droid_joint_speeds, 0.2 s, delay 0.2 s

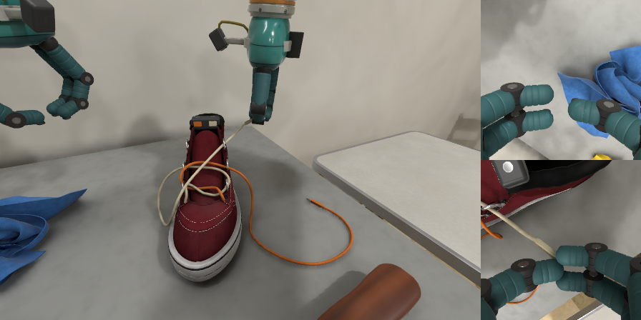R joints 84 46 -66 88 82 -87 80, 527 -121 934, 8 3 -100, 93 -37 6, 0, tips 0 -7 129, 12 4 130, -12 3 129. L joints 109 57 -102 95 104 -67 19, 510 169 963, 8 -1 -100, -79 60 -7, 11, tips 0 14 129, 12 -14 131, -12 -13 131. Torso joints 479. Base. Head -12 30. Camera 197 -19 1058, 85 -18 -50, -21 -98 0

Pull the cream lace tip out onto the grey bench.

[0.15, 0.33, -0.07, 0.71, -0.34, -0.28, 0.92, 1.00, 0.000, 0.000, 0.000, 0.000, 0.000, 0.000, 0.000, 0.000, 0.000, 0.00, 0.00, 0.00, -0.01, 0.00, 0.00, -0.01, 0.91, 0.000, 0.000, 0.000, 0.000, 0.000, 0.000, 0.000, 0.000, 0.000, 0.000, 0.000, 0.000, 0.00, 0.00, 0.00]
